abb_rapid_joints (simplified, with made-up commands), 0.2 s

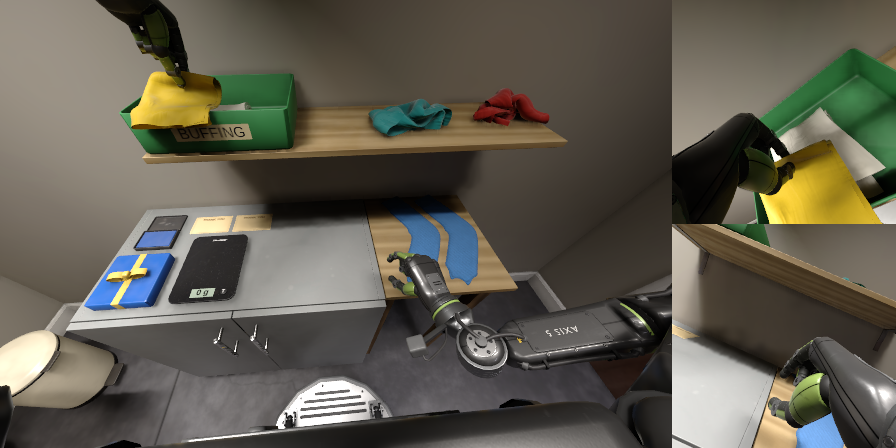R joints 66 68 -124 144 -49 -72 124, 365 -162 910, 60 33 -73, 77 0 64, 17, tips 15 24 124, 15 69 125, 6 43 74, -10 40 66, -22 39 59. L joints 120 34 -87 64 86 -89 30, 600 241 1249, -4 1 -100, -100 -2 4, 0, tips 15 -40 123, 17 -55 123, 7 -45 62, -10 -43 56, -22 -42 51. Torso joints 412. Base. Camera 101 -7 1379, 67 -5 -74, -8 -100 0
T_ROB_R: MoveAbsJ [65.6,67.9,-124.2,144.0,-49.1,-71.7,123.6], v10, fine, tool0;
T_ROB_R: g_MoveTo 16.8;
T_ROB_R: Set_thumb [14.9,24.4,124.2];
T_ROB_R: Set_index [15.4,69.1,125.1];
T_ROB_R: Set_middle [6.3,43.4,73.8];
T_ROB_R: Set_ring [-9.9,40.1,66.2];
T_ROB_R: Set_little [-21.5,39.3,59.2];
T_ROB_L: MoveAbsJ [119.9,34.1,-87.4,63.7,85.7,-88.5,30.0], v10, fine, tool0;
T_ROB_L: g_MoveTo 0.0;
T_ROB_L: Set_thumb [15.4,-39.8,122.5];
T_ROB_L: Set_index [16.9,-55.0,123.4];
T_ROB_L: Set_middle [6.6,-45.2,62.4];
T_ROB_L: Set_ring [-10.0,-42.7,55.8];
T_ROB_L: Set_little [-21.8,-41.8,51.0];
Set_torso [412.0];
Set_base [0.0,0.0,0.0];

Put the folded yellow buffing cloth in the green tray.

T_ROB_R: MoveAbsJ [65.6,68.0,-124.2,144.0,-49.2,-71.6,123.6], v10, fine, tool0;
T_ROB_R: g_MoveTo 16.6;
T_ROB_R: Set_thumb [15.0,24.4,124.2];
T_ROB_R: Set_index [15.3,69.2,125.1];
T_ROB_R: Set_middle [6.2,43.3,73.8];
T_ROB_R: Set_ring [-9.9,40.1,66.3];
T_ROB_R: Set_little [-21.3,39.3,59.3];
T_ROB_L: MoveAbsJ [118.7,31.1,-87.4,57.8,85.5,-88.1,27.1], v150, fine, tool0;
T_ROB_L: Set_thumb [15.8,-45.0,120.8];
T_ROB_L: Set_index [17.5,-50.3,121.7];
T_ROB_L: Set_middle [6.5,-44.9,63.1];
T_ROB_L: Set_ring [-10.5,-42.2,56.2];
T_ROB_L: Set_little [-21.1,-40.9,51.7];
Set_base [0.0,0.1,0.0];
